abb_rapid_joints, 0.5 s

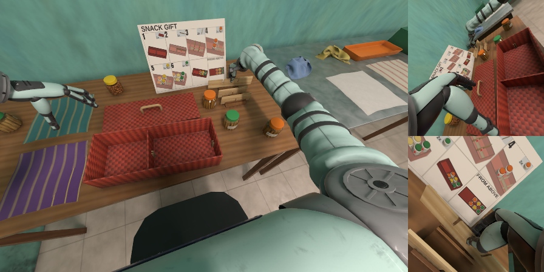R joints 61 43 -30 50 68 -67 29, 698 -368 73, 0 0 -100, 100 -4 0, 0, tips 13 32 104, 17 43 105, 3 42 105. L joints 49 71 -17 118 121 -93 25, 450 222 252, 0 0 -100, -57 82 0, 81, tips 13 10 103, 18 -89 104, 3 -90 105. Torso joints 235. Base. Head -17 52. Camera 134 -22 544, 48 -18 -86, -29 -96 4
T_ROB_R: MoveAbsJ [60.8,43.4,-29.7,49.9,67.5,-66.7,29.2], vmax, fine, tool0;
T_ROB_R: g_MoveTo 0.0;
T_ROB_R: Set_thumb [13.2,32.5,103.6];
T_ROB_R: Set_index [17.4,42.6,104.7];
T_ROB_R: Set_middle [3.4,42.4,105.4];
T_ROB_L: MoveAbsJ [49.5,71.3,-17.3,118.5,120.5,-92.9,25.1], vmax, fine, tool0;
T_ROB_L: g_MoveTo 80.6;
T_ROB_L: Set_thumb [12.8,10.4,103.3];
T_ROB_L: Set_index [17.8,-89.1,104.2];
T_ROB_L: Set_middle [3.4,-89.6,105.2];
Set_torso [235.1];
Set_base [0.0,0.0,0.0];
Set_head [-17.2,51.7];

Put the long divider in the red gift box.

T_ROB_R: MoveAbsJ [64.3,46.7,-27.8,54.8,71.6,-76.6,33.8], vmax, fine, tool0;
T_ROB_R: g_MoveTo 0.2;
T_ROB_R: Set_thumb [17.9,66.5,82.9];
T_ROB_R: Set_index [15.7,20.3,91.5];
T_ROB_R: Set_middle [4.6,28.0,96.2];
T_ROB_L: Set_thumb [12.7,10.3,103.3];
T_ROB_L: Set_index [17.8,-89.0,104.3];
T_ROB_L: Set_middle [3.4,-89.5,105.2];
Set_base [0.0,-0.1,0.0];
